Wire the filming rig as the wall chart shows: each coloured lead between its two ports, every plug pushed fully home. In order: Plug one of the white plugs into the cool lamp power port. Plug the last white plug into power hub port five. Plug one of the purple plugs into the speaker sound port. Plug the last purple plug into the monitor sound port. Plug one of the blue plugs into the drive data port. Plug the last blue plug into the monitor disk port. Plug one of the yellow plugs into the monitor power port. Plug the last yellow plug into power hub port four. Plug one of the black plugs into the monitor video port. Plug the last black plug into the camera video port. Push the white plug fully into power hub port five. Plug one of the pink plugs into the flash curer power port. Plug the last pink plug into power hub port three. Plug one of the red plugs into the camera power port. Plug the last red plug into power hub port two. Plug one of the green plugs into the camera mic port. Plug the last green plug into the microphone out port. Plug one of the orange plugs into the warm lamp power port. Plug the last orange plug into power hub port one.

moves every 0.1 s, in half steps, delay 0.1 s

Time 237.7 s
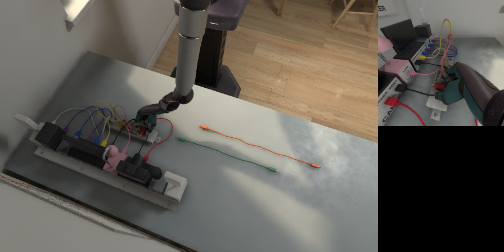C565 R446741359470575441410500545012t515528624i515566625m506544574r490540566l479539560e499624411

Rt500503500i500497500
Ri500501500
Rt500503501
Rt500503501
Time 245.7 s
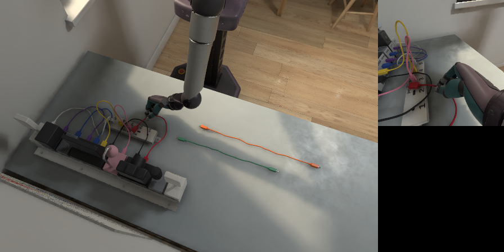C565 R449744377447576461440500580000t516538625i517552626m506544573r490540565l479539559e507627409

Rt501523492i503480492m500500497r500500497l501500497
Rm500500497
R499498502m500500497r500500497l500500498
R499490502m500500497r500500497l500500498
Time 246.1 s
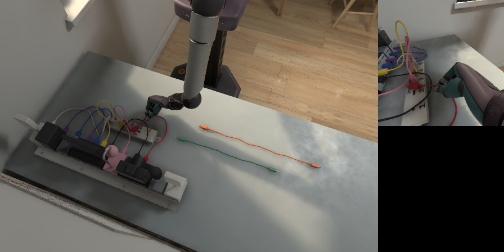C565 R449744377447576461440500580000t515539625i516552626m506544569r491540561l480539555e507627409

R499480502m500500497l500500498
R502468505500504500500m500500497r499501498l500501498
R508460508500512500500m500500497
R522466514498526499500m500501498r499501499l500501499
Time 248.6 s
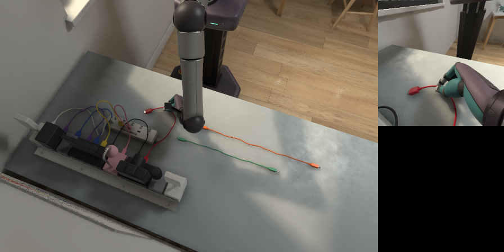C565 R468748389436575515523500597000t515540625i516553626m506545562r490543556l478542551e495641405

Rt500491499i499510500m500500508r500497508l501498507
Rt500489499i499512499m500501507r500499505
Rt501488500i499511499
R499498502t500495500i499504499r500500502l500500502
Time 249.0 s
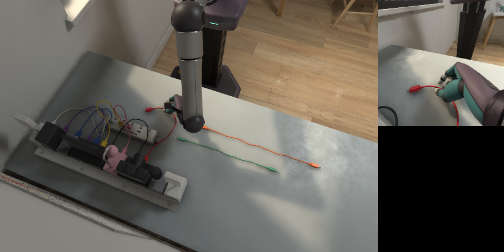C565 R468748389436575515523500597007t515532624i515563625m507545572r490541563l479539558e493641405

Rm500500501l500500502
Rt500501500i500499500m500499501r500500502
Rr500500502e491504500
R499496502m500499501
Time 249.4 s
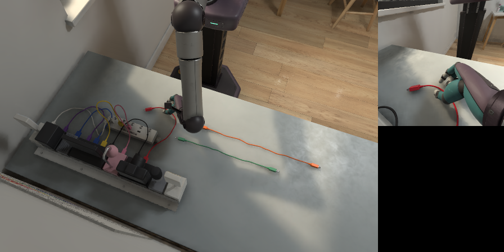C565 R468748389436575515523500597011t515529624i515565625m507544573r490541565l479539560e493641405

R498484504r500499501
R499468502
R499444502
R499428502
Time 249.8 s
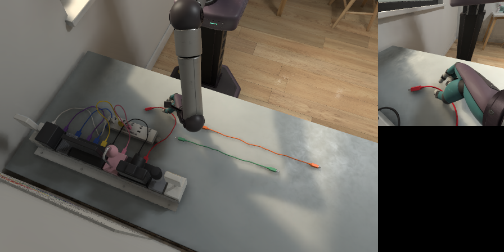C565 R468745389436575515523500597010t515529624i515565625m507544574r490540566l479539560e492639406

R498430504
R498444504
R499466502
hold
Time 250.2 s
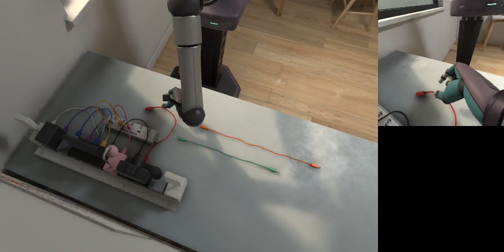C565 R468734389436575515523500597010t515529624i515565625m507543574r490540566l479539560e491631409

hold
hold
hold
hold
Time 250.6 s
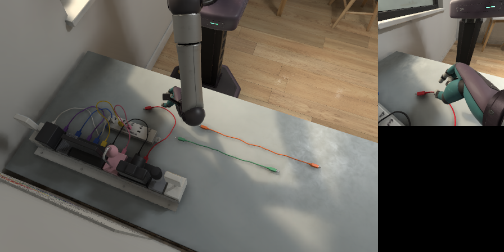C565 R468733389436575515523500597010t515529624i515565625m507543574r490540566l479539560e491629409

hold
hold
hold
hold
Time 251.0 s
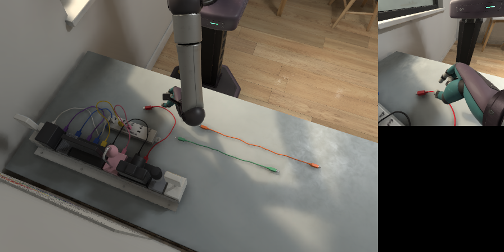C565 R468733389436575515523500597010t515529624i515565625m507543574r490540566l479539560e491629409

hold
R484484502498490499500t500496500i500504500
R465470500499476497500
R434468496499456497500
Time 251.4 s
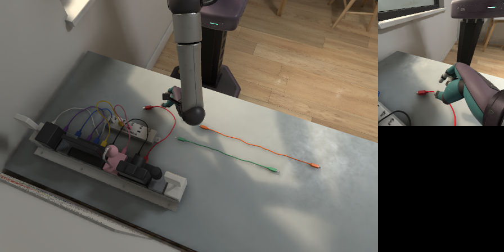C565 R467732389435575513520500598013t515527624i515566625m507544574r490540566l479539560e491629410

R412482492501444498500
R414516493500446500500
R431546494500456500500
R460558498
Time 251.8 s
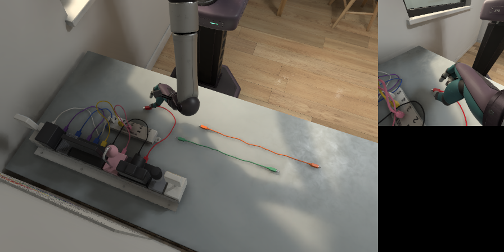C565 R453730386435576494491500600016t515525624i515568625m507543574r490540566l479539560e490622413

R480550500500486500500
R493528501
hold
hold
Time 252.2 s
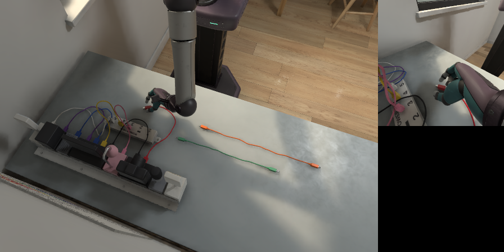C565 R450738386436576489482500598016t515525624i515568625m507543574r490540566l479539560e489627411

hold
R499508506501502498500
R497516512
R495526517
R496532520499502497500
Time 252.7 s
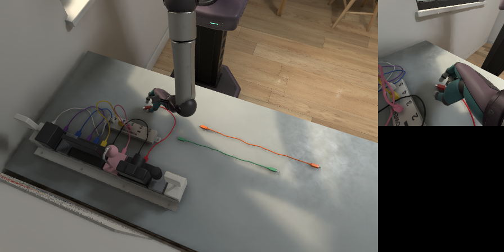C565 R450739386436576489483500599016t515525624i515568625m507543574r490540566l479539560e488628411

R496534514
R498530506
R500522496
R501514487
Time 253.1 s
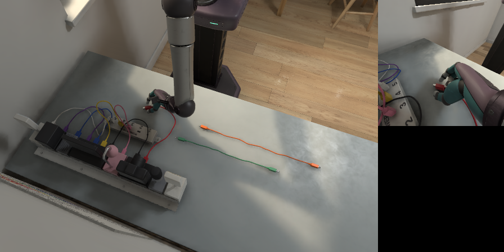C565 R449745388437577490484500599016t515525624i515568625m507543574r490540566l479539560e487631410

R503506484
R503496482
R504480486
R502464490
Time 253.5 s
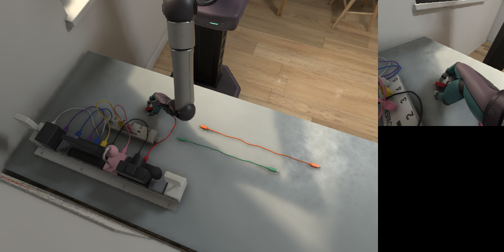C565 R450747386437577490484500599016t515525624i515569625m507544574r490540566l479539560e487634409

R500460496
R498464499
R499476502
hold
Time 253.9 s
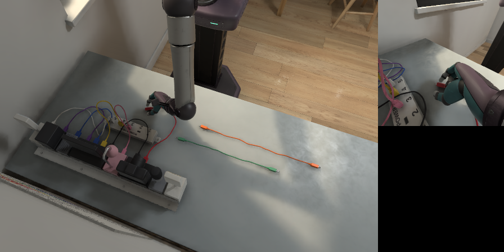C565 R450741384437577489484500599016t515525624i515568625m507543574r490540566l479539560e488630410

hold
hold
hold
hold
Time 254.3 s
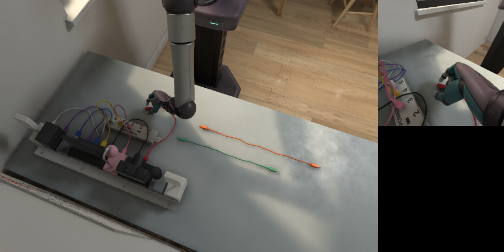C565 R450740384437577490484500599016t515525624i515568625m507543574r490540566l479539560e488629410

hold
hold
R497504507500502500500
R496508514
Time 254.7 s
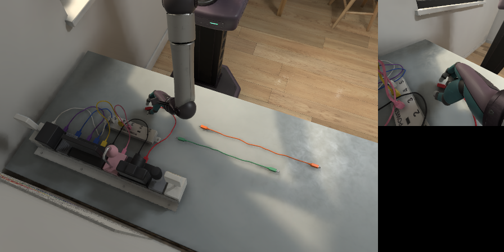C565 R450740384437577490484500599016t515525624i515568625m507543574r490540566l479539560e488629410

R492516523499504502500
R492520529498504504500
R493524525
R497526518499504502500
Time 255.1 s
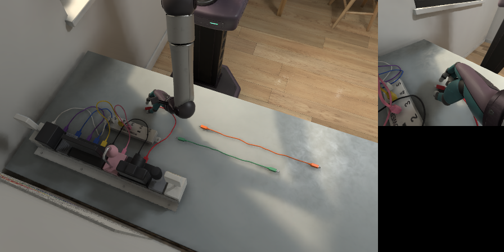C565 R449742387436576491486500599016t515525624i515568625m507543574r490540566l479539560e487630410

R498526510
R498522506
R498518504500500500500
R499514502
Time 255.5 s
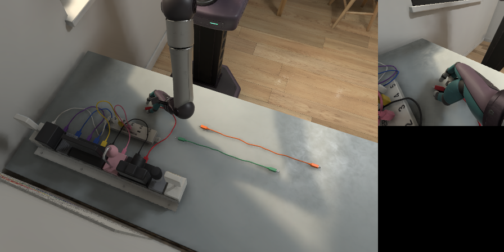C565 R449746389435576492487500599016t515525624i515568625m507543574r490540566l479539560e487633409

hold
hold
hold
hold
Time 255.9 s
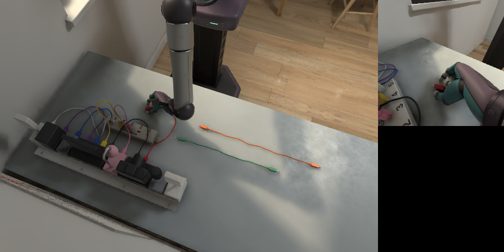C565 R449748389435576491487500599016t515525624i515568625m507543574r490540566l479539560e487635409

Rt500504500i500497500
hold
Rt500504500
Rt500504500i500497500
hold
Rt500503500i500497500
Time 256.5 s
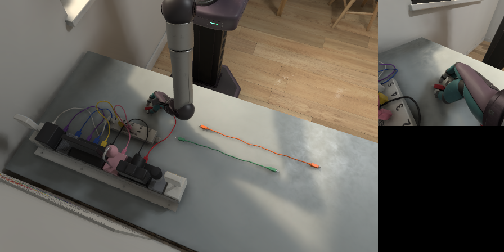C565 R449748389435576491487500599010t515530624i515566625m507543574r490540566l479539560e487635409

Rt500503500i500497500
Rt500503500i500497500
Rt500503500i500497500
Rt499503500i500497500
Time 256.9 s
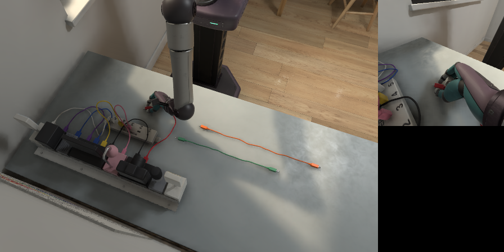C565 R449748389435576491487500599004t515533624i516562625m507543574r490540566l479539560e487635409

Rt499504500i500496500
Rt499500500i499500500
Rt501507498i501493498m500500499r500500499l500500499
Rt502515494i503485494m500500497r500500497l501500497
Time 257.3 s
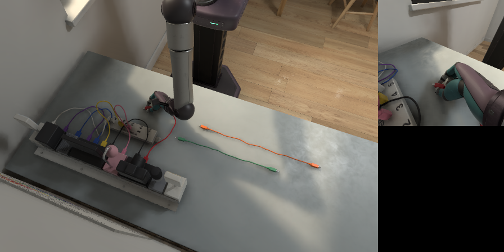C565 R449748389435576491487500599002t515535625i515561626m507543574r490540566l479539560e487635409

Rt503520492i504480492
Rm500500497r500500497
Ri502481492m500500497r500500497l500500498
Rm500500497l500500498
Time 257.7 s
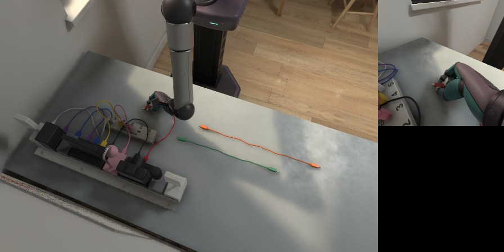C565 R449748389435576491487500599000t515538623i518559625m507544571r490540563l479539557e487635409

Rm500500497r500500497l500500498
Rm500500497r500500497l501501498
hold
Rm500500497r500501498l500501498
R499498502
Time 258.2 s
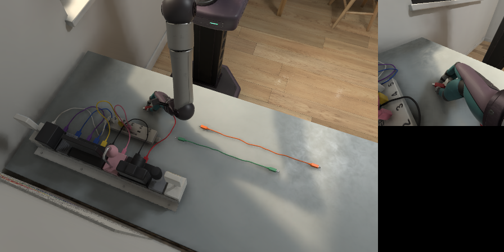C565 R449748389435576491487500599000t515538623i516559625m507544566r491540558l479540553e487635409

R499490502
R500478504500502500500m500501498r499501499l500501498
R503466508500510500500
R510458513500524500500
R517460521500544500500r500501499
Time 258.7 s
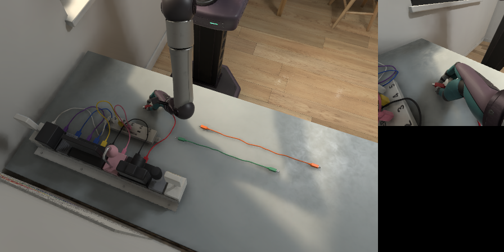C565 R449746390435576493489500599000t515538623i516559625m507545563r490541557l478541551e486633409

R523466527500562500500e481502505
R527472533500574500500
R531476535500578500500e452516510
R530482537501580498500e429522517
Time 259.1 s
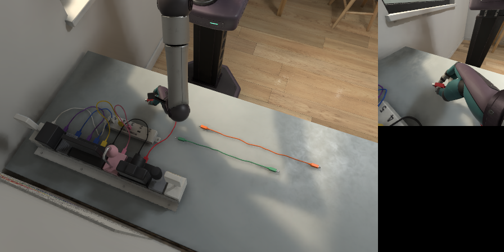C565 R452740394436576513519500598000t515538623i516559625m507545563r490542556l478542551e483631411

R530488537504580495500e405532529
R527496538506580492500e387544539
R527502538508580491500e378554550
R525506539508580491500e373562561
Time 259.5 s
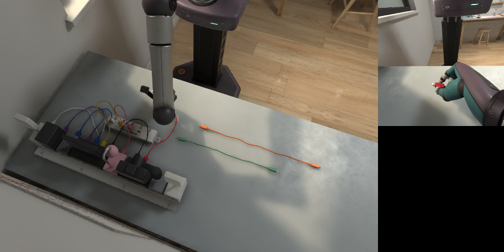C565 R458737401450576541561498579000t515538623i516559625m507545563r490542556l478542551e469635415

R526508540509580489500e373564576
R525514539508578486500e377570588
R524520541507576483500e382576602
R522528540506570481500e393588606
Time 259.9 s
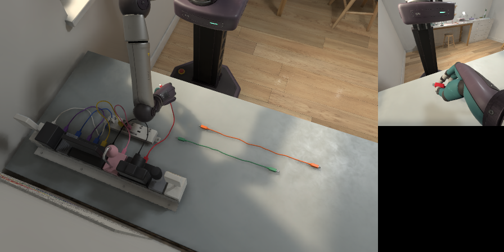C565 R464739408479576562590490543000t515538623i516559625m507545563r490542556l478542551e448645426

R521534537505562478500e411590605
R517536527503546482500e439582585
R512532518503530488500e465562555
R507526509e483548530
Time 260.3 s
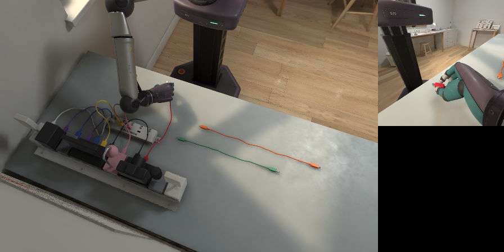C565 R469744414512574566597478507000t515538623i516559625m507545563r490542556l478542551e433659444

R503518503e492534518
R501510503498502499500e495520511
hold
hold
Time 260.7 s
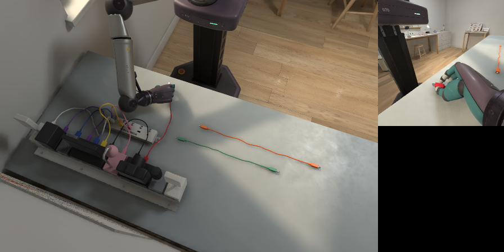C565 R470747415518573566597476501000t515538623i516559625m507545563r490542556l478542551e430666448

hold
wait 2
Rt502514495i503485494r500501500
Rt501505499i501495499
Rt500499500i500501500r500499500
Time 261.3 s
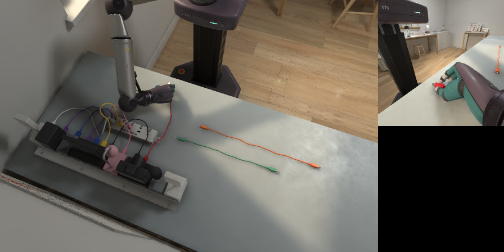C565 R470748415518573566597476501000t515538624i516559625m507545563r490542556l478542551e430666448

Rt500497500i499503500r500499500
Rt500495500i499505500
Rt500488500i499510500m500499505r500500503l500500503
Ri500508500m500499504r500499504l500499503
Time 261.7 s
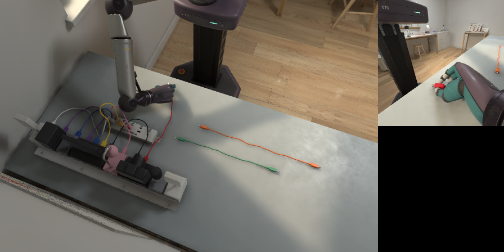C565 R470748415518573566597476501006t515533624i515564625m507545563r490542556l478542551e430666448

Ri500504500m499499508r500499507l501498506
Rm499500506l500499503
Rt499497501m500500506r500500504
Rt499497501m500500502l500500502
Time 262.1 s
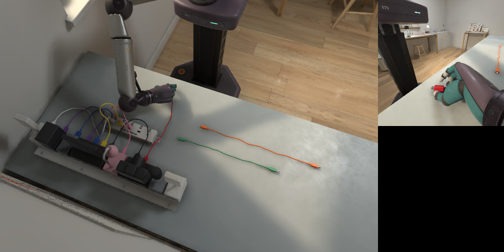C565 R470748415518573566597476501016t516525624i515570625m506543571r490540563l478540556e430666448

R500498500m500500502r500500502
R500496500t499496501
R499488502t498496501l500500502
R501476503500500504500
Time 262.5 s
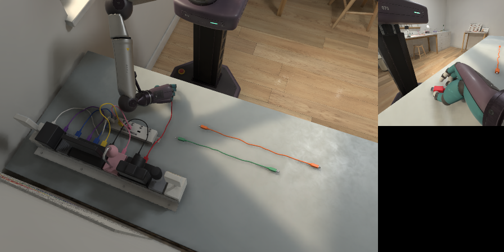C565 R470747415518573566597476501018t516524625i515570625m506543574r490540566l479540558e430666448

R503464503499500517500t499500500e491462511
R506456502500500530500t501502499l501499501e491452516
R506458501499500537500e495444511
R506468501500500535500e500448504
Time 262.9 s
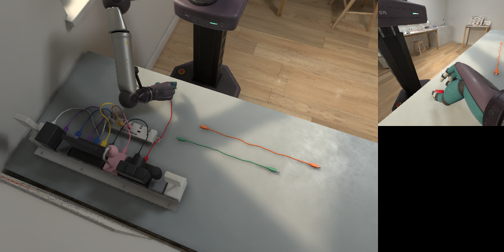C565 R470742415510575566599486501019t515523625i515570625m506543574r490540566l479539560e429661450

R506482501500500524500e504464495
R504492502499500513500
R502496501
hold
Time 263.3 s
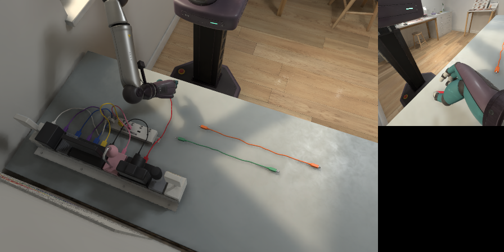C565 R470739415499576565600500501018t515524624i515570625m506543574r490540566l479539560e429654450

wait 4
R504500502
hold
hold
hold
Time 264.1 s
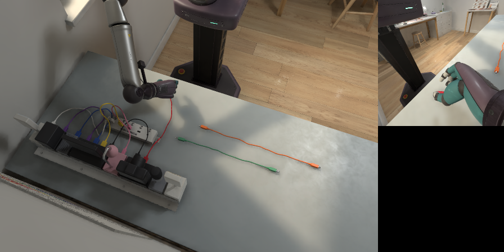C565 R470739415499576565600500501018t515524624i515570625m506543574r490540566l479539560e429653450

R491490500500490500500
R481484498500478500500t500505499i500495499l500500499
R474484495500468500500t500499500i500499500
R472494494498466499500t500506499i501493499m500500499r500500499
R479506498498474499500t500498501i500501501m500500501r499500500
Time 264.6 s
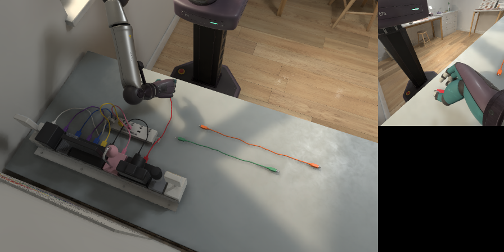C565 R467737415493576565599500511014t515526624i515567625m506543574r490540566l479539559e431652448

R487516499t500505499i500495499m500500499
R497514503t500498501i499503501m500500501r500500501
hold
hold
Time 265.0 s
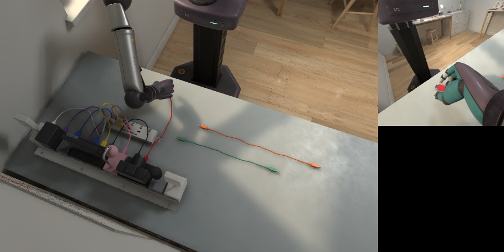C565 R464739414486576563598499522011t515528624i515565625m506543573r490540566l479539559e432653445

hold
hold
R506506502
R512516503
R519530506
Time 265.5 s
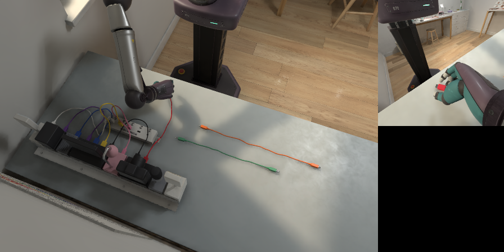C565 R465740414486576563598500522016t515525625i515568626m506543574r490540566l479539559e432654445

R524538506
R522540505
R515536505
R509526504
